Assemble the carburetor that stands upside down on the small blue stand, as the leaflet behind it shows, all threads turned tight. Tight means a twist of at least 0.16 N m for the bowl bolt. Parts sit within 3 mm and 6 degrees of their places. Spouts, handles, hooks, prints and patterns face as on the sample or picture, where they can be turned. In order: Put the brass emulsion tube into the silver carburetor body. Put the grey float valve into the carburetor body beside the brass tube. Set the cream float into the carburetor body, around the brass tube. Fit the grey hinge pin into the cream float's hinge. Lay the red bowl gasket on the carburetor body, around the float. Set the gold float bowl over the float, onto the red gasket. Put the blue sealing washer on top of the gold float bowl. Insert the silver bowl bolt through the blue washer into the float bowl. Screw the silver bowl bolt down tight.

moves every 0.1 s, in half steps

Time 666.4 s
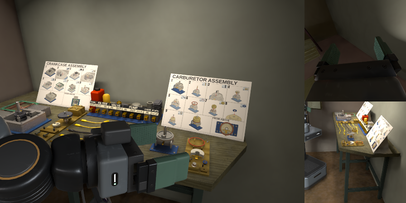C521 R507544315592508538461507592094e386516327

hold
B505500500
B516500501
B531500503
B544500504
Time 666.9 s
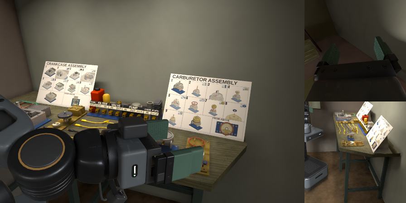C521 R515544320592508539461507592094e392516331

B553500505
B556500505
B554500506
B545500505
B534500504
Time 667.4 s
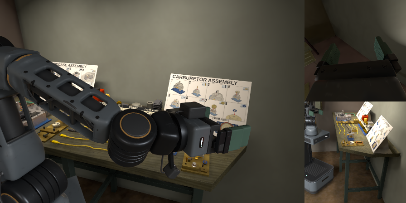C521 R538544335591508540459507591094e416516345

B518500502
hold
hold
hold
hold
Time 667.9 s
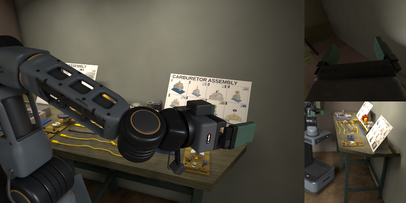C521 R541544338591508541459507591094e420516348

hold
B500500500
R500510500e500510500
R500524500e500524500
R500540500e500536500
R500550500e503540499
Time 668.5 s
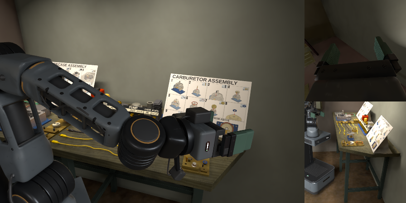C521 R541548338591508540459507591094e420521348

R500548500e503542499
R500544500e500542500
R500542500e500542500
R500540500e500542500
R500534500e497542501
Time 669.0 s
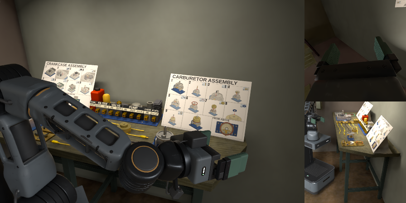C521 R541561338591508540459507591094e420532348

R500520500e496536500
hold
R500500500
hold
hold
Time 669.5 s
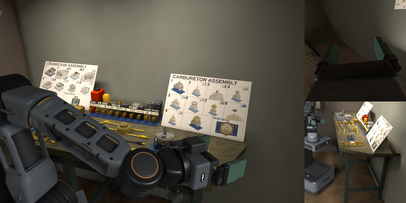C521 R541564338591508540459507591094e420537348

hold
R500504504496498500460
R499506508491494501460
R499508515485488501460
R499512521480486501500
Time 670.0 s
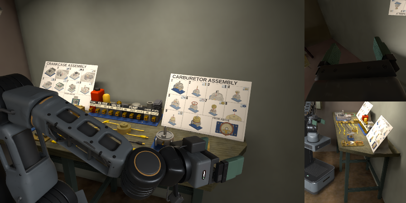C521 R541566340588512545453514587085e421537348

R498516527475482499460
R497516531470480500460
R497518531470478500460
R497518531468478499460
R497518531469478497500
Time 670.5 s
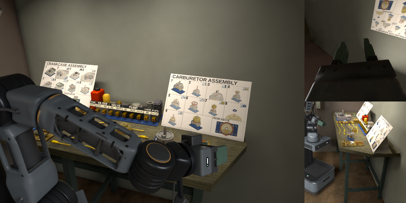C521 R540571349579526556438537569039e423536346

R497518531471478498500
R498518529471476498500
R498518529470476495500
R496518528470476495500
R496516528471476493500
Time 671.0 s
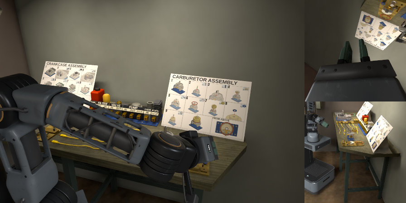C521 R539576357566540563428556540022e426536345

R498518529472476494500
R498518529472476494500
R496516528472476494500
R496516528472476494500
R496516528473476492500
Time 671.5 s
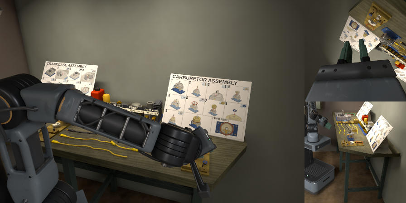C521 R539580364555552565426566510022e429536343

R496518526473476492500
R496516526473474492500
R498516527474474490500
R496518526476474491500
R497516525476474491500
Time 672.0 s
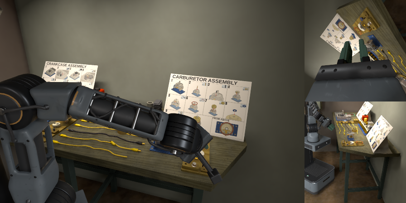C521 R538585372544565562435570472022e432536343

R497516525476474491500
R496516526476474491500
R498516527474474488500
R499516525474472488500
R497516525476472489500
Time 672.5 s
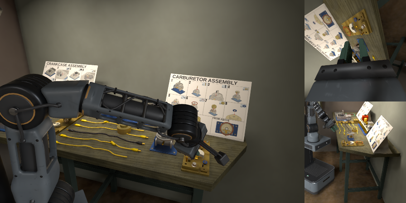C521 R537589379535575555453565441022e436536343

R497516525476474489500
R497516525476474489500
R499516525478472490500
R499516525478472490500
R497514525476472489500
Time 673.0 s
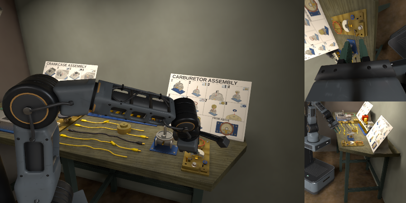C521 R537594386530583546478553418022e440536345

R497514525477472487500
R499516525479474488500
R499516525479474488500
R499514525479472488500
R499514525478472490500
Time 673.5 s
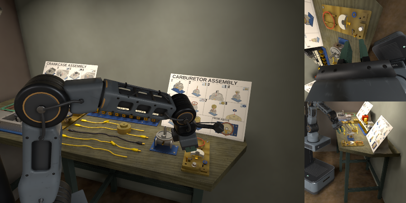C521 R536598392529588537504538407022e443537347

R500514523479472488500
R500514523479472488500
R500514523477472487500
R499514525477472487500
R499514525479472488500
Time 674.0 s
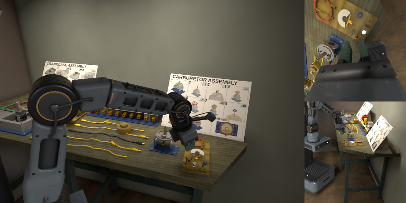C521 R536602399531591526533515407022e446537350

R500514522483476489500
R500510517486478491500
R500506513490484492500
R501504509493490495500
R500504504496496499500
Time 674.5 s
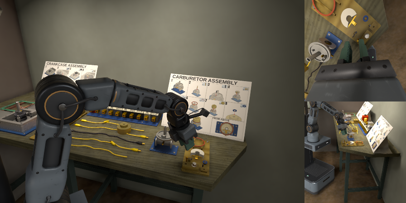C521 R536604404534592520550500414022e448538352

hold
R500500500500500500500
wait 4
R503508499500500500497
R504518500
R508532501498500499500
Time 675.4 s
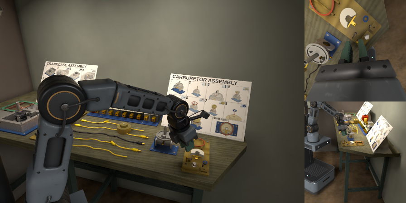C521 R537607404534592520550500414019e449538353

R512542502498500499497
R512544502
R510538502
R506530502
R504520501
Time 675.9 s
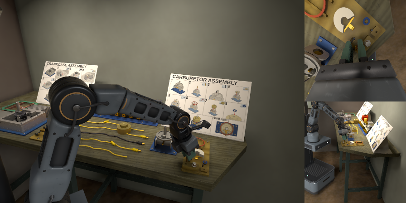C521 R540617404534592519550499414016e454540355

hold
R500502500
R500500500500500500497
hold
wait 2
R500500500500500500497
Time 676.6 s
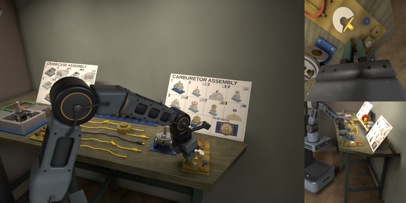C521 R540618404534592519550499414013e454540356

hold
R500500500500500500497
hold
hold
R500500500500500500497
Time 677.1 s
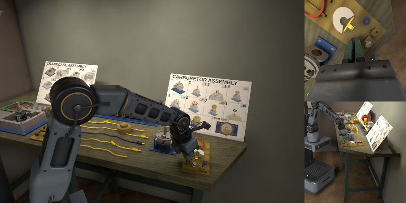C521 R540618404534592519550499414006e454540356

hold
hold
R500490500500500500507
R499480502
R495464507500496500500
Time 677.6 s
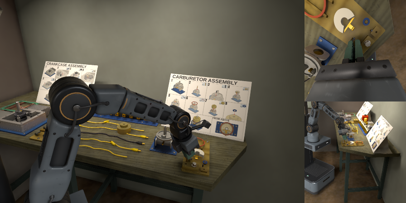C521 R540616404534592519550499414005e453540355

R488450515500492500500
R479438528500488500500
R469434542500486500500
R460436555500484500500
R456442560500482500507
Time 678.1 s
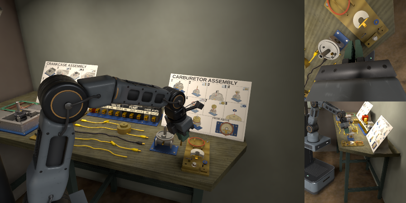C521 R533599414532592523560499420006e448538354

R453450563499482502500
R452456565499484502500
R456468560502486501500
R464480551502488501500
R475494533500492500500
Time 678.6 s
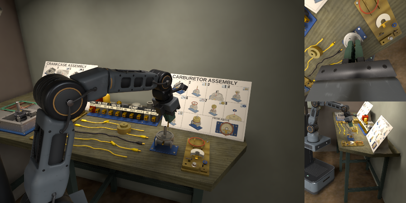C521 R521589430528592527571499429006e446538357

R486504520500494500500
R495506509
hold
hold
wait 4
R500502500
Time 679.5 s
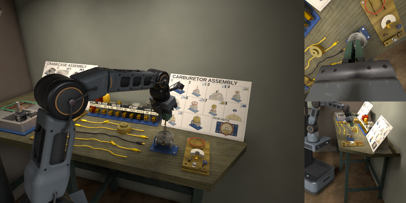C521 R519590433527592528572499431006e446538358

R502506501499500497500
R502508501
R500512500499500497500
R500518500
R500522500
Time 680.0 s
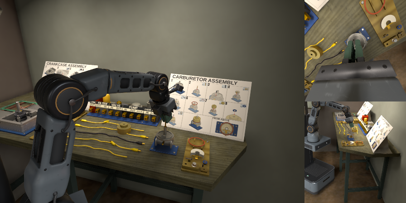C521 R519592433529592527572497431006e446538358

R500524500
R501520498
R501512498
R500504500
hold
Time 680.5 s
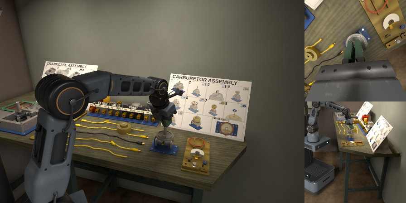C521 R519597433529592527572497431006e447539358

hold
hold
R500500500500500500510
R500500500500500500507
hold
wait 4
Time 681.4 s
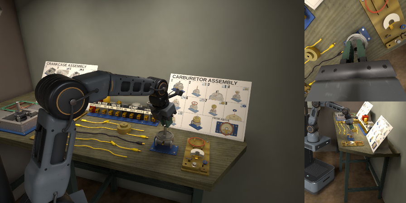C521 R519597433529592527572497431013e447539358

hold
hold
hold
hold
hold
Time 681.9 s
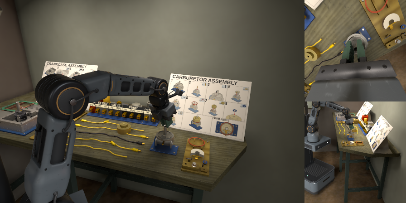C521 R519597433529592527572497431013e447539358

hold
R503490499
R503480497498496499500
R510482491497490501500
R515490484496484500509
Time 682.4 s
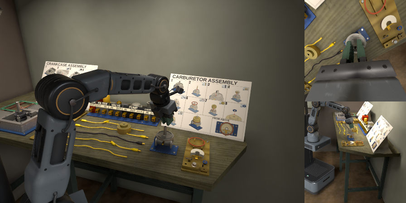C521 R520594432528592527575497434013e447539358

R521498478494476500500
R524504475492470499500
R527510474492466499500
R527514474489466500500
R525514473489466500500
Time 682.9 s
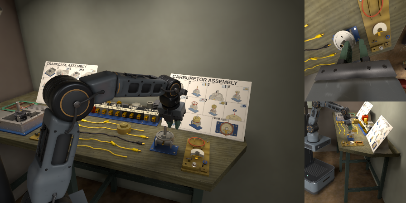C521 R527596425520594527590493457022e451540358

R525514473490466498500
R525516473490464498500
R525516473491464501500
R527518474491466501500
R525518473490466498500
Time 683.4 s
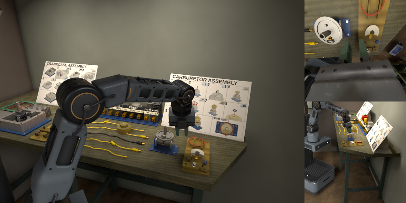C521 R534600418512597523599491490022e457542360

R525518473490466498500
R525518473490466498500
R525520473489464500500
R525518473489466500500
R525518473490466498500
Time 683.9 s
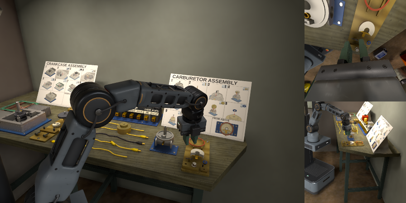C521 R540605411505598518597491521022e464545361

R525518473492466499500
R525520473492466499500
R525520473490464498500
R524520475489466500500
R527518474489466500500
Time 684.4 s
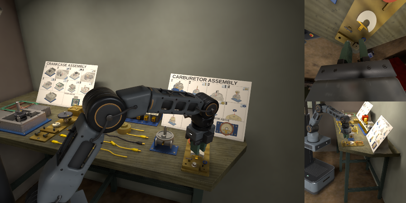C521 R546610403501600510585494552022e471549362

R525520473490466498500
R522520474492466499500
R521518478492470499500
R520514480492474499500
R514510486494482500500
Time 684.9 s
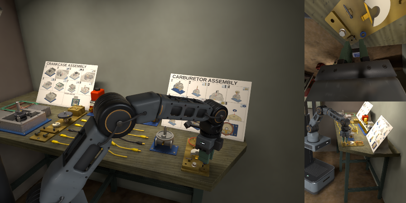C521 R553615396500600501563500578022e477552362

R507506492498490499500
R503504497500496500500
R501500498
hold
hold
hold
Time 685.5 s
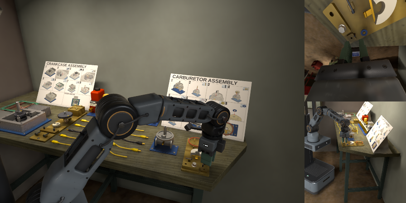C521 R555616395499600500559501580022e478553362

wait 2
R500506500498500499497
R502512501498500499496
R502520501
R500524500501500498497
R500522500
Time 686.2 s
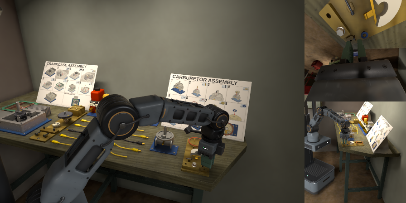C521 R555620395500600499559501580015e478553363

R500514500
R502508501
hold
R500500500
R500500500500500500497
R500500500500500500496
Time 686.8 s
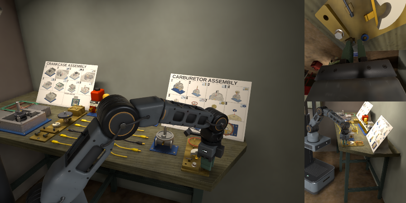C521 R555622395501600499559500580015e478554363

hold
hold
R500500500502500501497
hold
R500500500500500500497
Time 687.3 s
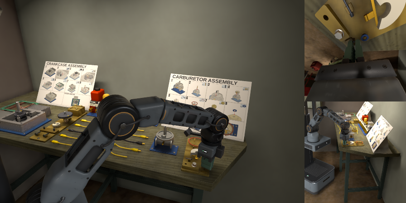C521 R555622395500600500559500580004e478554363

hold
hold
hold
R498490499
R497480501500502500508
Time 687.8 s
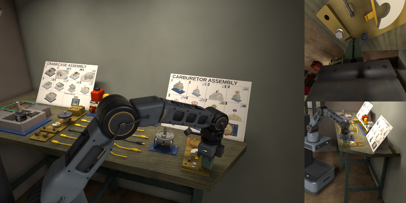C521 R555622395500600500559500580003e478554363

R488472508500508500500
R477470517500516500500
R466466523500526500500
R460466528499532502500
R455468530499536502500
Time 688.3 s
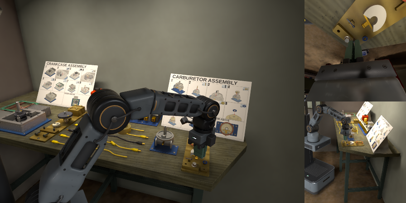C521 R548613400500600499573500568003e472550363

R454468532500536500500
R452468531500536500500
R451472533500536500500
R453472534500536500500
R451474533501536503500
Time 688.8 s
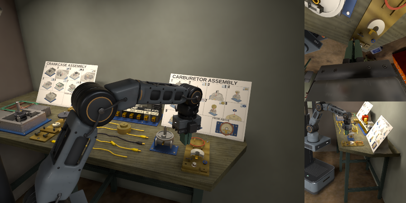C521 R533604410501600499593500536003e464545364

R451476533501536503500
R451476535500536500500
R448480536500536500500
R449486534500536500500
R455494530500534500500
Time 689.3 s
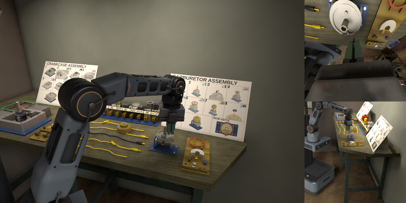C521 R520599419501600499600499502003e456542364

R463502525500528500500
R477510517500518500500
R490512509500512500500
hold
R500502500
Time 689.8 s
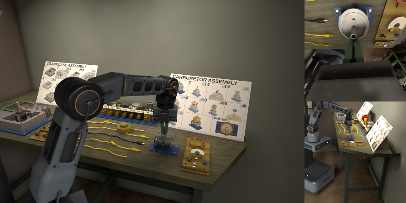C521 R515601423501600498599499489003e454542364

hold
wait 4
R500508500
R500514500
R500516500
R500514500
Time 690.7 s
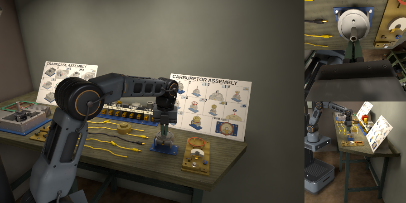C521 R515603423501600499599499489003e454542365

R500512500
R500510500
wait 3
R500500500500500500510
R500500500500500500507
hold
